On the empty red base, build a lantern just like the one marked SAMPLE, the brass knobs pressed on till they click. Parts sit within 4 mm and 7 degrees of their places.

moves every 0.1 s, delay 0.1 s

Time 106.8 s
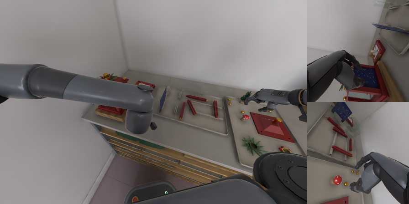C546 R630600342519594528435491575029t517515624i526578625m506544575r487540567e613517237 L469586342441567546471535411017t517477624i525431625m506456575r487460567e407526294

R500515499
R500505500
hold
hold
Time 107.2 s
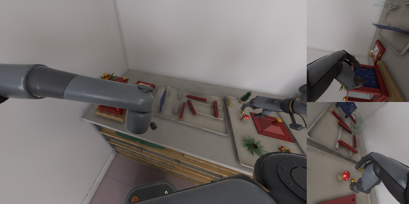C546 R631608341521594528435492575029t517515624i526578625m506544575r487540567e615519239 L469586342441567546471535411017t517477624i525431625m506456575r487460567e407526294

hold
R497509495
R494517492t500503500i500497500
R495518493
R497515497
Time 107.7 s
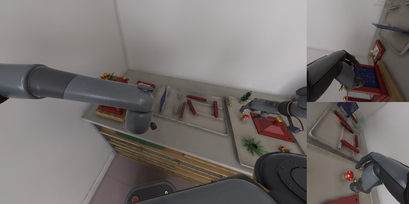C546 R630611340521594528435492575029t517515624i526578625m506544575r487540567e615520239 L469586342441567546471535411017t517477624i525431625m506456575r487460567e407526294

R499509500
hold
hold
Rt499503500i499496500
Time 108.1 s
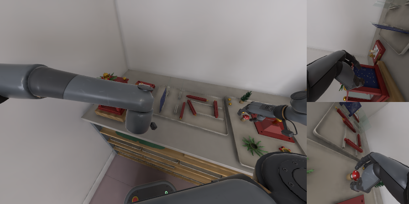C546 R629616339521594528435492575025t517518624i526575625m506544575r487540567e616521240 L469586342441567546471535411017t517477624i525431625m506456575r487460567e407526294

Rt499505500i499494500
Ri499494500
Rt500505500i499494500
Rt500505500i499494500
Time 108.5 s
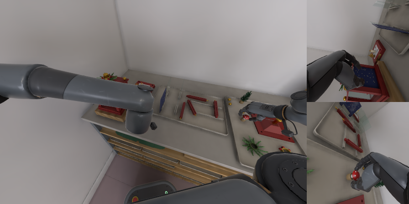C546 R629616339521594528435492575018t517522624i526569625m506544575r487540567e616521240 L469586342441567546471535411017t517477624i525431625m506456575r487460567e407526294

Rt500506500i499493500
Rt501503499i500496499
Rt501507498i499493497m500500498r500500498
Ri500494498m500500497r500500497
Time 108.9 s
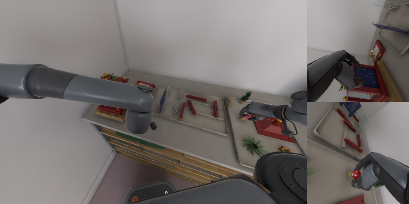C546 R629616339521594528435492575012t517525624i525564625m506544575r487540567e616521240 L469586342441567546471535411017t517477624i525431625m506456575r487460567e407526294

Rt500507498i499493498
Rm500500497r500500497
Rm500500497r500500497
Ri500495499m500500497
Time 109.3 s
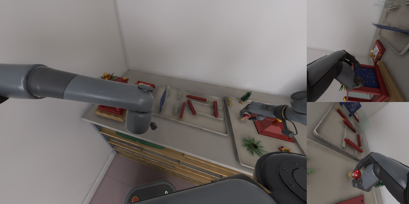C546 R629616339521594528435492575010t516527623i525563624m506544571r487540563e616521240 L469586342441567546471535411017t517477624i525431625m506456575r487460567e407526294

Rt501505499i500496499
Rt501502500i500499500m500500501r500500501
R499500500t500499500i500501500m500500502
Rt500498500i500501500
Rt500498500i500502500
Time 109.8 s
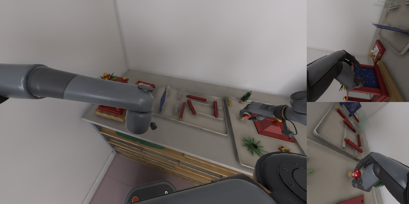C546 R629616339521594528435492575012t516526623i525564625m506544570r487540562e616521240 L469586342441567546471535411017t517477624i525431625m506456575r487460567e407526294

Rt500498500i500502500
Rt500495500i501508500m500500501r500500501
Rt500490500i501512500m500500502r500500503
Rt501492500m500500503r500500503
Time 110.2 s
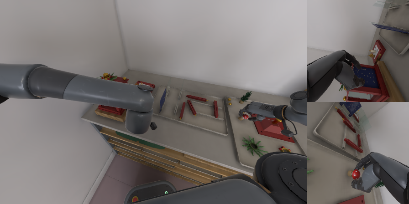C546 R629616339521594528435492575018t516522623i525569625m506544571r487540563e616521240 L469586342441567546471535411017t517477624i525431625m506456575r487460567e407526294

Rm500500503r500500503
hold
Ri500501500
hold
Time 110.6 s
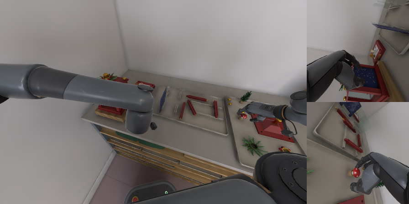C546 R629616339521594528435492575028t517516623i526577625m506544574r487540566e616521240 L469586342441567546471535411017t517477624i525431625m506456575r487460567e407526294

R499499501
hold
R498500501
R498500502
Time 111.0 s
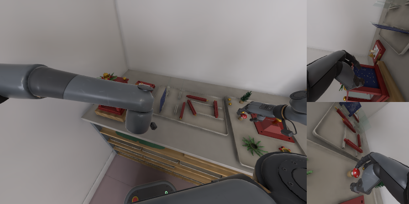C546 R628616339521594528435492575029t517515623i526577625m506544574r487540566e616521240 L469586342441567546471535411017t517477624i525431625m506456575r487460567e407526294

R498499502
R497499502
R497498502
R498498502
